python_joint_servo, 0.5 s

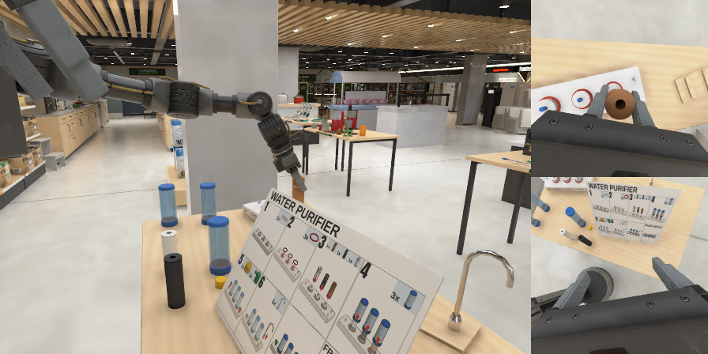R joints 105 34 -70 105 -84 14 -76, 539 -121 485, 21 46 -86, 91 -42 0, 110. L joints 68 52 -61 44 -60 -19 -89, 659 638 178, 42 15 -89, 37 -93 2, 39. Torso joints 846. Base. Camera 797 -376 480, -24 94 -26, 97 24 0
right.servo_j([1.827, 0.585, -1.215, 1.835, -1.458, 0.243, -1.334])
right.gripper.move(0.110)
left.servo_j([1.182, 0.911, -1.066, 0.762, -1.040, -0.325, -1.557])
left.gripper.move(0.039)
torso.move(0.846)
base.move(0.000, 0.000, 0.000)

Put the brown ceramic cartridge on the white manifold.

right.servo_j([1.826, 0.586, -1.214, 1.835, -1.458, 0.245, -1.335])
left.servo_j([1.203, 0.868, -1.088, 0.661, -1.005, -0.322, -1.600])
left.gripper.move(0.022)
